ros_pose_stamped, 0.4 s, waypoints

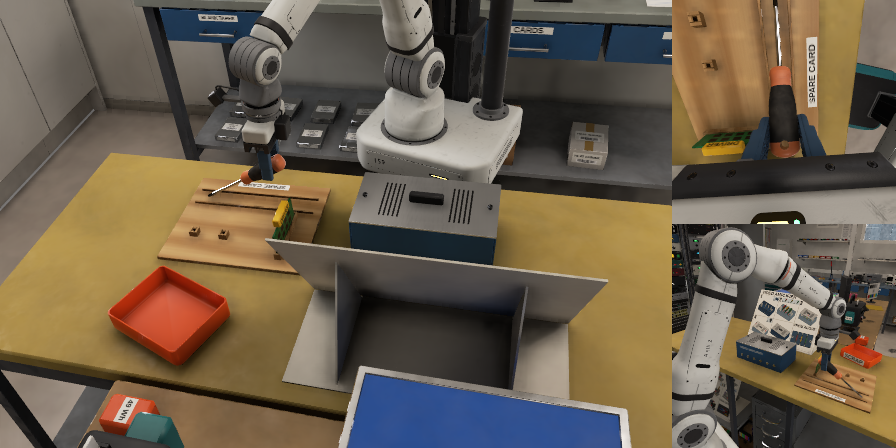R 525 -92 978, 1 -2 -100, -96 -28 -1, 32. Camera 1295 542 1712, -62 -40 -67, -49 87 -7
pose: {position: {x: 0.5255, y: -0.0924, z: 0.9777}, orientation: {x: 0.801, y: -0.599, z: 0.012, w: 0.006}}
gripper: {position: 0.0317}

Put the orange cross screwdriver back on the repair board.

pose: {position: {x: 0.5189, y: -0.0682, z: 0.9179}, orientation: {x: 0.802, y: -0.597, z: 0.003, w: -0.003}}
gripper: {position: 0.0004}
